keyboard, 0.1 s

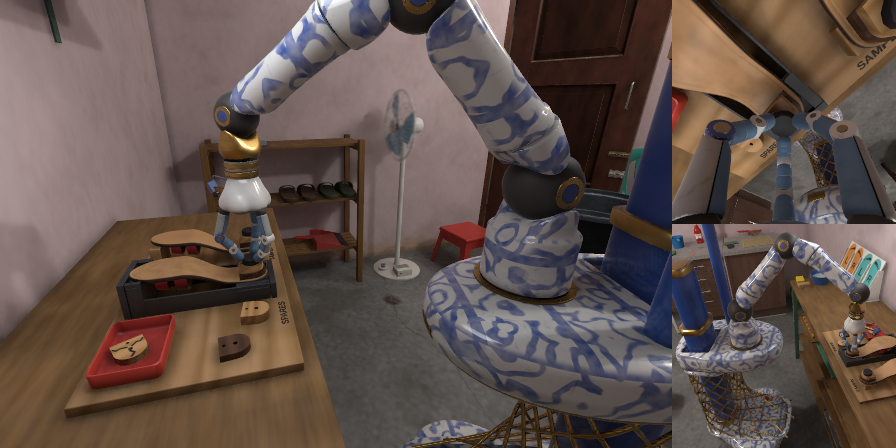R -166 282 599, -1 100 0, 90 1 43, 24, tips 0 -20 145, 17 10 145, -17 10 145. Base. Camera 375, 0 35 94, 100 1 0

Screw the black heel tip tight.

> d1 e13 x15
